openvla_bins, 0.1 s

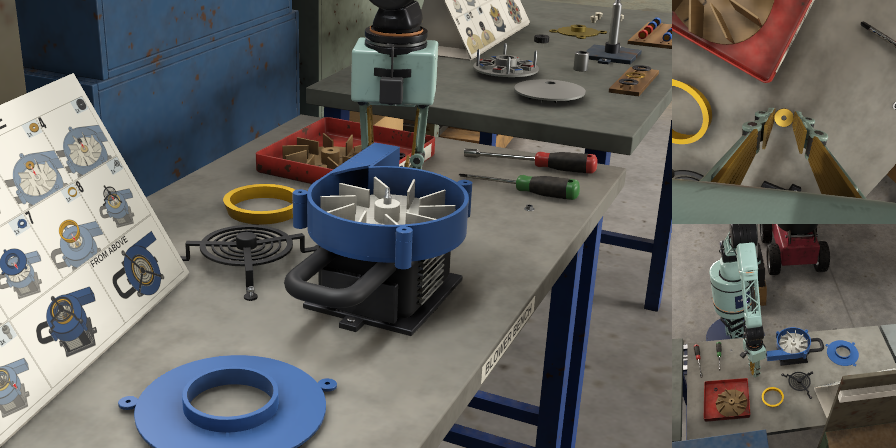R 84 -37 1527, -1 92 40, 99 6 -13, 37. Base. Camera 603, 0 -92 -40

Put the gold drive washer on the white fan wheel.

134 128 127 128 128 128 50 128 128 128
